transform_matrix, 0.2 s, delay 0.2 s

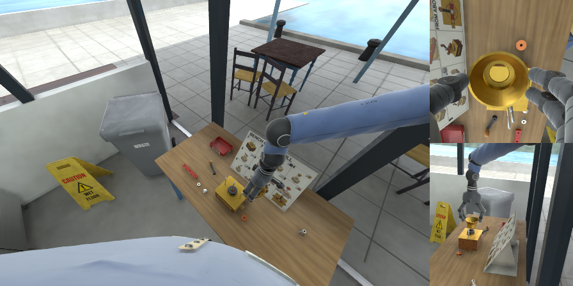R 470 -81 252, 0 2 -100, -87 49 1, 80, tips 0 -57 177, 15 46 178, -15 46 178. Camera 130 16 947, 61 19 -77, 29 -96 0
matrix: -0.485 -0.874 -0.005 0.470 -0.874 0.485 0.016 -0.081 -0.012 0.012 -1.000 0.252; gripper: 0.080; thumb: 0.000 -0.057 0.177; index: 0.015 0.046 0.178; middle: -0.015 0.046 0.178

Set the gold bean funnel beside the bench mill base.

matrix: -0.486 -0.874 -0.005 0.459 -0.874 0.485 0.011 -0.129 -0.008 0.010 -1.000 0.154; gripper: 0.065; thumb: 0.000 -0.046 0.176; index: 0.015 0.038 0.177; middle: -0.015 0.036 0.177
